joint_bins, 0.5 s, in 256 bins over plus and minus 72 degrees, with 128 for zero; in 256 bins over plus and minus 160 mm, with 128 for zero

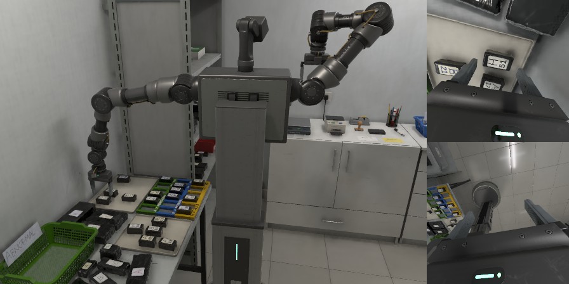R joints -17 136 55 132 -73 50 170, 339 -307 1389, 0 0 -100, 0 -100 0, 110. L joints 19 84 -101 71 -8 13 86, 117 731 821, 0 0 -100, 5 100 0, 86. Torso joints 906. Base. Camera -1336 -99 1729, 91 15 -37, 16 -99 -1

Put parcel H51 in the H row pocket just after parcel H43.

128 128 128 128 128 128 128 255 125 121 126 118 134 131 132 200 128 128 128 128
